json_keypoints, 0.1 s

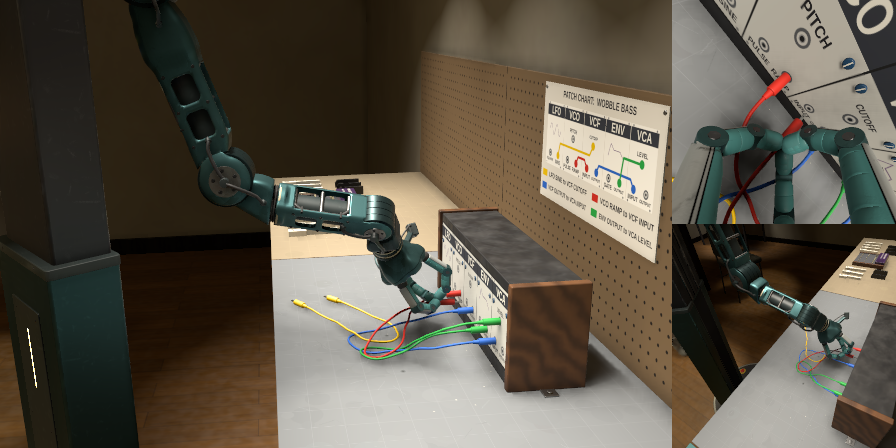R 503 -238 54, 55 -38 -75, -28 -92 26, 1, tips 0 -10 137, 5 3 134, -9 5 137. Base. Camera -482 -1096 576, 62 73 -27, 76 -65 -2
{"arm": {"points": [437.8, -193.3, 144.2, 506.3, -228.5, 51.5, 500.3, -248.2, 57.0], "thumb": [0.0, -10.1, 136.8], "index": [5.4, 3.1, 134.2], "middle": [-9.2, 5.3, 136.8]}, "base": [0.0, 0.0, 0.000]}

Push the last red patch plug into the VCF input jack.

{"arm": {"points": [437.7, -196.2, 142.9, 507.9, -231.8, 51.7, 502.5, -250.3, 57.0], "thumb": [0.0, -5.0, 133.4], "index": [2.5, 1.2, 132.6], "middle": [-3.2, 1.3, 132.3]}}
